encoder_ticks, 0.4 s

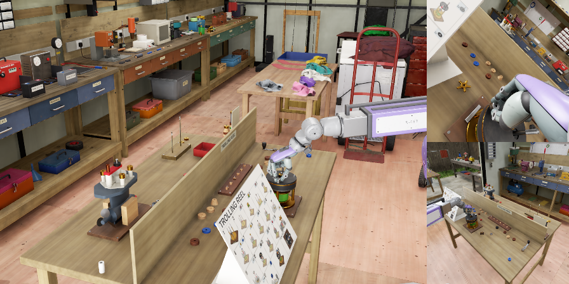R joints -23 84 69 -8 -48 15, 657 256 142, -1 1 -100, 98 21 -1, 8, tips 12 36 121, 24 58 122, 6 61 122, -8 29 71, -16 31 61. Torso joints 701. Base. Camera 333 1837 907, 33 -87 -36, -94 -35 0
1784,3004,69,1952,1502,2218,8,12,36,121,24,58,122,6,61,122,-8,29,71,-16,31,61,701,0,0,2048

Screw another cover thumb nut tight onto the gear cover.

1689,3012,126,1633,1189,2947,0,19,45,119,23,55,121,6,55,120,-8,29,65,-17,31,57,701,0,0,2048
